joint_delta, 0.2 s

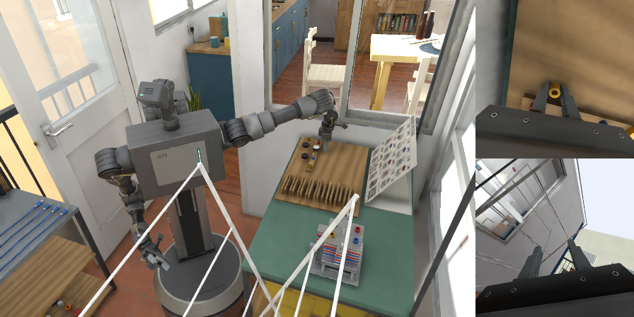R joints -33 -4 0 108 -21 47 116, 344 -173 785, 81 19 55, -31 -67 68, 50. L joints 149 73 66 77 59 21 -16, -53 793 805, 0 0 -100, 80 -59 0, 24. Torso joints 624. Base. Camera 1220 -90 1862, -77 23 -59, 33 94 -6

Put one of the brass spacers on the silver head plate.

L501500498498502501502476 B500500500
